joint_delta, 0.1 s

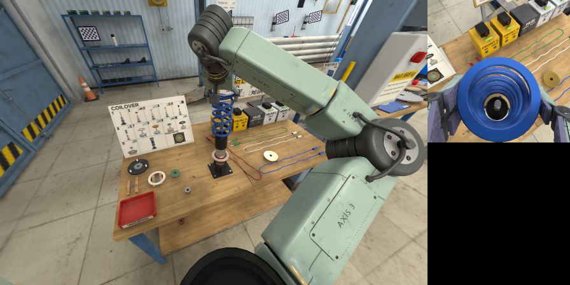R joints 39 110 -56 111 -97 102 -113, 722 139 410, 64 3 -77, 7 -100 2, 80. Torso joints 606. Base. Head 17 41. Camera 237 25 624, 72 22 -66, 30 -96 0

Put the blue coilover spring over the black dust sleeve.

R508484484530490489516490 B500500500 E499500
